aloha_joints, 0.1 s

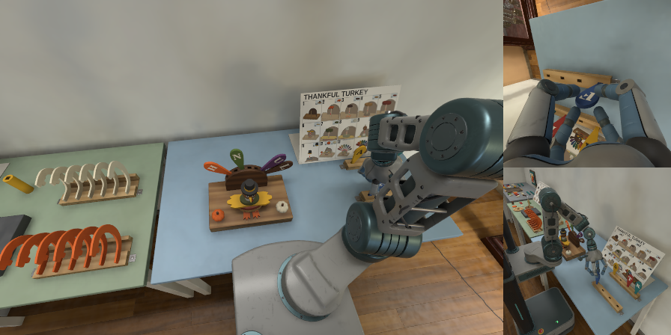R joints 64 -51 -3 146 28 28 -75, 335 -350 122, 0 -43 -90, 70 64 -31, 42, tips 0 -30 157, 31 0 157, 0 31 158, -31 0 157. Torso joints 580. Base. Head -7 54. Camera 12 153 742, 58 -8 -81, -13 -99 0
[1.125, -0.882, -0.059, 2.545, 0.495, 0.485, -1.308, 0.26, 0.000, -0.030, 0.157, 0.031, 0.000, 0.157, 0.000, 0.031, 0.158, -0.031, 0.000, 0.157, 0.580, 0.000, 0.000, 0.000, -0.130, 0.945]

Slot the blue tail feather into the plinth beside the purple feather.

[1.127, -0.879, -0.049, 2.544, 0.491, 0.475, -1.308, 0.26, 0.000, -0.030, 0.157, 0.031, 0.000, 0.157, 0.000, 0.031, 0.158, -0.031, 0.000, 0.157, 0.580, 0.000, 0.000, 0.000, -0.130, 0.945]
